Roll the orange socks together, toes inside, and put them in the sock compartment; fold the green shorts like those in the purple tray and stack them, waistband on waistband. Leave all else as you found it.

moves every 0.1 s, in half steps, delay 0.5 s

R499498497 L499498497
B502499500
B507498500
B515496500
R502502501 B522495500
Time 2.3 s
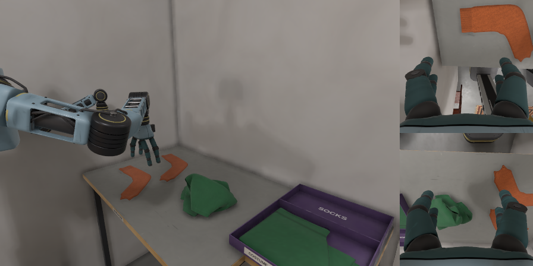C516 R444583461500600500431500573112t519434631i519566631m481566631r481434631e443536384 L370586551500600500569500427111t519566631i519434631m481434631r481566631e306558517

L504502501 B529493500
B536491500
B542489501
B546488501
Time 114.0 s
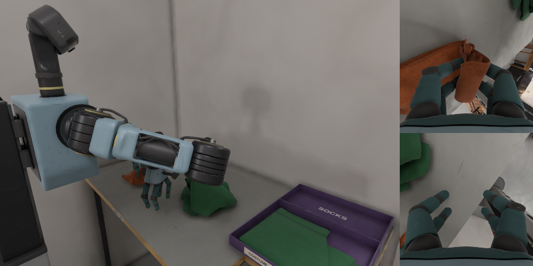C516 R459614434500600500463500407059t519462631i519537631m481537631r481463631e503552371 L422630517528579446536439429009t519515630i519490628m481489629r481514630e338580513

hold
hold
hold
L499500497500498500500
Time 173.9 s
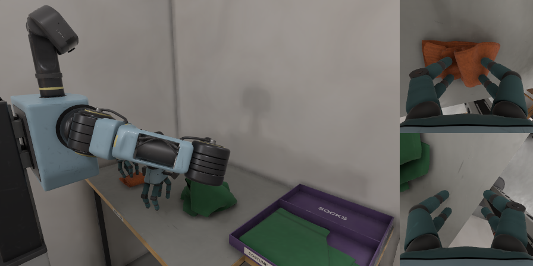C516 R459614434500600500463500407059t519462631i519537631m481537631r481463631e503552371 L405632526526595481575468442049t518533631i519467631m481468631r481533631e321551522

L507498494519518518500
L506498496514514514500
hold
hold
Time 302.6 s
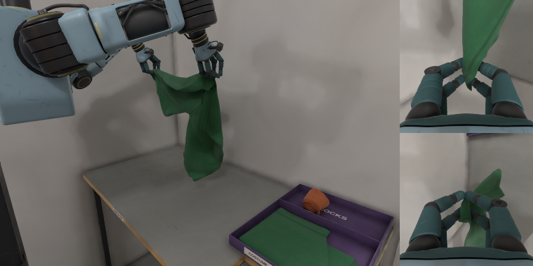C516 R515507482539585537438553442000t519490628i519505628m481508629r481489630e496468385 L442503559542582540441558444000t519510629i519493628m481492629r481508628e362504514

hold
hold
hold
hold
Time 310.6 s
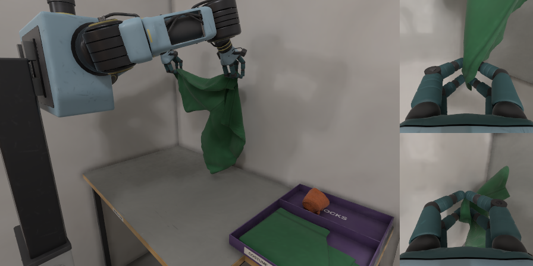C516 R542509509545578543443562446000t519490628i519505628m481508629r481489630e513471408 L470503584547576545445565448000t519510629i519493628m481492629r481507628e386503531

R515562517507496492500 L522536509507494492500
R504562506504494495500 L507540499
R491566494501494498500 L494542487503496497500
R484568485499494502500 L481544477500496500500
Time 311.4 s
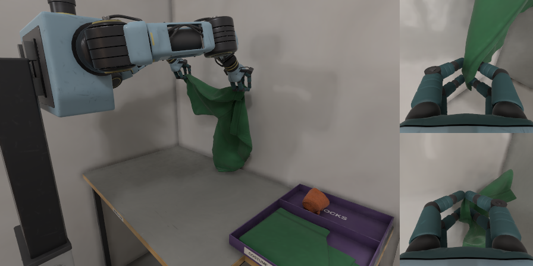C516 R552525518550570551451571450000t519490628i519505628m481508629r481489630e512480414 L481511592551567554453574451000t519510629i519493628m481492629r481507628e392506528

R467570474494496504500 L462554459497494501500
R468570472494496504500 L459554458497494503500
R466568471493496506500 L456554454497492503500e454526492
R465568469493496506500 L455556452497494503500
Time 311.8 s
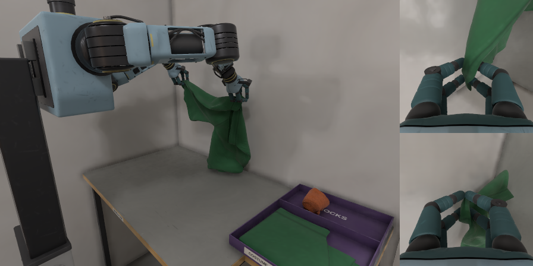C516 R548537516547572552452570447000t519490628i519505628m481508629r481489630e513485411 L477520588549567555455574450000t519510629i519493628m481492629r481507628e387512528

R461568467493496506500 L452556448497494503500
R460568465493496506500 L449558445497494503500
R458568464493496506500 L445560444497492503500
R458566464493496506500 L445560444497492503500
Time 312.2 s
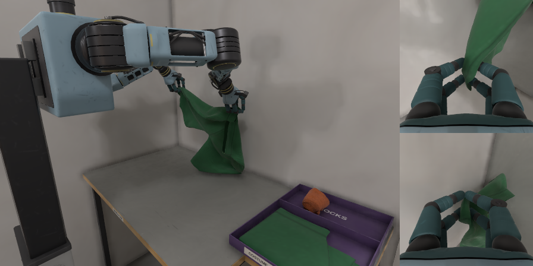C516 R543549512544574550451567444000t519490628i519505628m481508629r481489630e514489409 L471529582547569555456573448000t519510629i519493628m481492629r481507628e379519527

R457564463493494506500 L444560441495492502500
R459564462493494506500 L442560440495492502500
R459564462493494508500 L440562440495492502500
R458562464493496508500 L440562440497492503500
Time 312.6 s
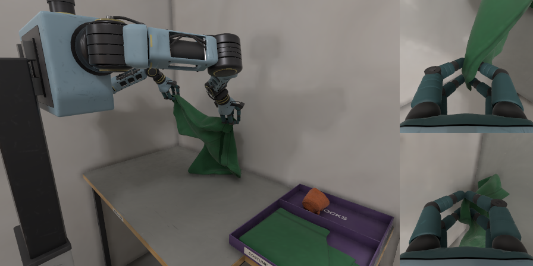C516 R537561507541578548450563440000t519490628i519505628m481508629r481489630e515493407 L464539573544570556457571445000t519510629i519493628m481492629r481507628e369523525

R464550471e497516501 L452552448497494503500
R478530480497498503500 L470532467
hold
hold
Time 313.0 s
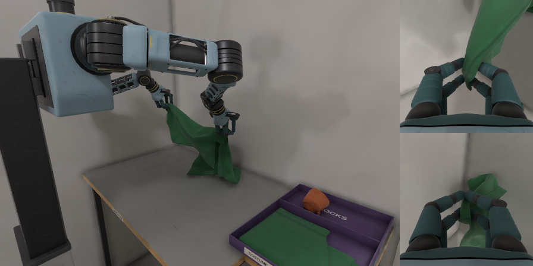C516 R531572501537581546450559437000t519490628i519505628m481508629r481489630e516497405 L455549564541572557459570441000t519510629i519493628m481492629r481507628e359526521

R499500497t500514494
L499498497
hold
R494504493499500502500i500480488m500477487 L490504492499498502500e497496503
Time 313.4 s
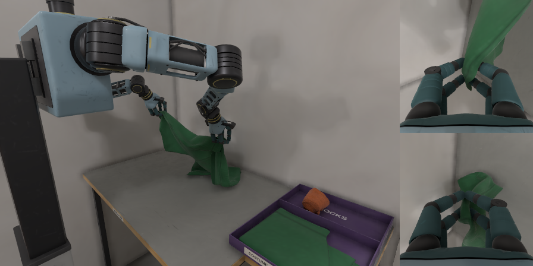C516 R526579497534583544450556434000t519490628i519505628m481508629r481490630e516500404 L447557557538573557460568439000t519510629i519493628m481492629r481507628e351528518

R484524487497498503500 L477524476499496502500
R476544480493496506500 L464546462497494503500
R467554474493496506500 L454558449497494501500
R466554471493496506500 L448562447497492501500
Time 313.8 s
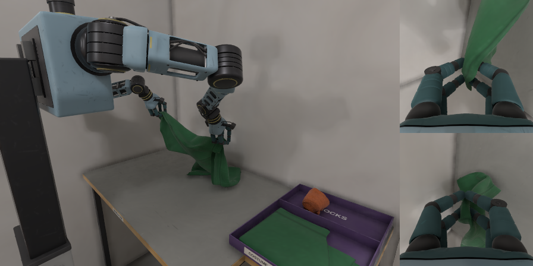C516 R526580497534583544450555434000t519491629i519505628m481508629r481490630e516500404 L447557557538573557459568439000t519510629i519493628m481492629r481507628e351528518

R464554471493496506500 L447562444497492501500
R464552471493496506500 L447562444
R466550471494496504500 L449562445499494502500
R468548472494494504500 L449562445499494502500
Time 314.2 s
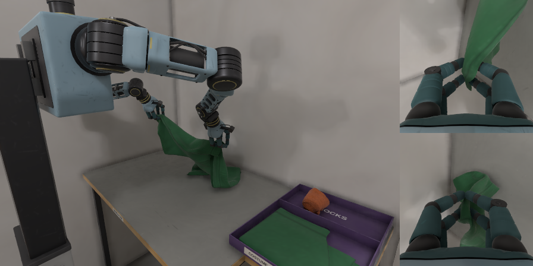C516 R523584495532585543449553432000t519491629i519505628m481508629r481490630e515501404 L444562553536574557460567437000t519510629i519493628m481492629r481507628e348528517

R467546474494494504500 L451562446497492501500
R469546475493496506500 L450560448497492501500
R469544475491496505500e489516511 L452560448497492501500e476502480
R469542475492496503500e491514512 L452558448499494502500
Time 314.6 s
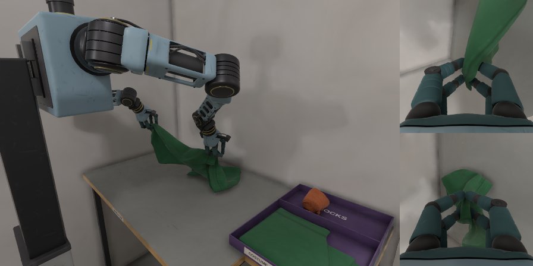C516 R518594491528587540449549429000t519491629i519505628m481508629r481490630e514506404 L435572544533575557462566435000t519510629i519493628m481492629r481507628e341528513

R468540477494496504500 L454558449499494502500
R470538477494496504500 L455556450499494502500
R472536478494496504500 L455554450497494501500
R472534478494496504500 L457552452497494501500r500481490
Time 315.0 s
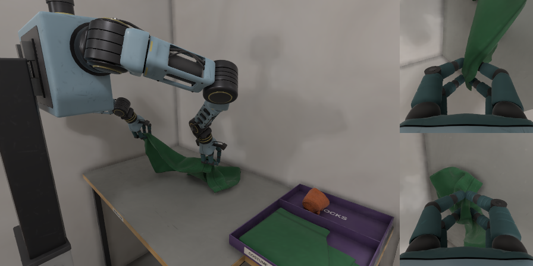C516 R512602487525589537450545426000t519491629i519505628m481508629r481490630e513510404 L427583536530576558464565433000t519510629i519493628m481492629r481507628e336528509

R472534478494496504500 L456552454498494499500
R472532478494496504500 L458550455500494500500
R474532479494496504500t500514493 L458548455
R474530479494498504500 L458548455500496500500
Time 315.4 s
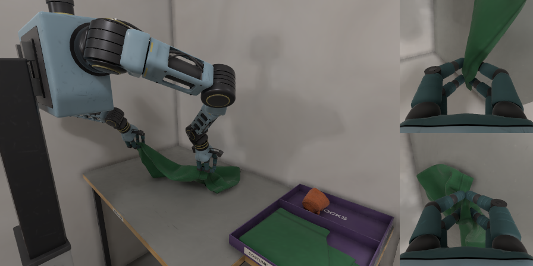C516 R508608483522591534451541423000t519491629i519505628m481508629r481490630e512512405 L420592528528576558466565432000t519510629i519493628m481492629r481507628e332529505

R476528480496498505500 L459546456
R476526480497498503500 L461544457500496500500
R475526481497496503500m500476486 L463544457
R475524481495496502500 L462542459e495506481
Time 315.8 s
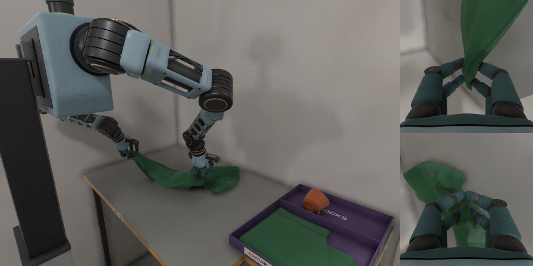C516 R503614480519593531452537420000t519491629i519505628m481508629r481490630e510515405 L413601521526577559469564430000t519510629i519493628m481491629r481507628e329530501

R475524481494498504500 L462542461500498500500
R477524482495498502500 L464542462500496500500
R478522485495498502500 L466540461
R479522483497498503500 L466540461500496500500
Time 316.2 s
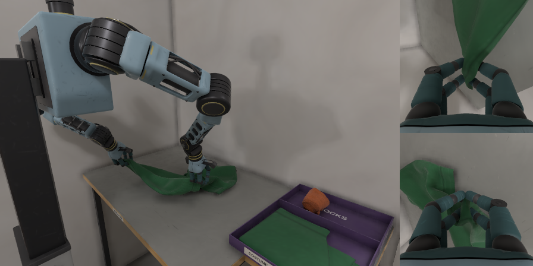C516 R499619477517594529452534419000t519491629i519505628m481508629r481490630e509518405 L407609514525577559470564429000t519510629i519493628m481491629r481507628e327531496

R479520483497498503500 L465538463
R478520485497498503500 L465538463
R476520484495498502500 L465538463499496502500
R480518486495498502500 L470534467
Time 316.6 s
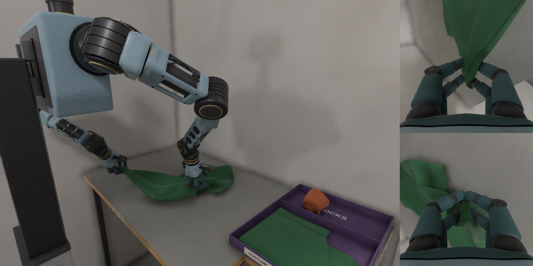C516 R495623474515595526453530417000t519491629i519505628m481508629r481490630e507520406 L401616508524577560471564429000t519510629i519493628m481491629r481507628e326533493

R487510488 L479522477
R494504493e499496508
Re500496506
hold
